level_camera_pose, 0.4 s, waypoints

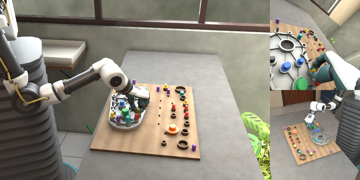R 16 616 901, 5 100 3, 86 -6 50, 3, tips 16 36 125, 23 54 125, 7 55 125, -10 43 56, -22 41 51. Base. Camera 687, 0 50 86, 100 0 0
R504654475505600503586494550003t500500500i500500500m500500500r500500500l500500500 B500500500

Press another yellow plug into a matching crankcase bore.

R504653475504600503586495550000t501513495i499494498m499491496l500501500
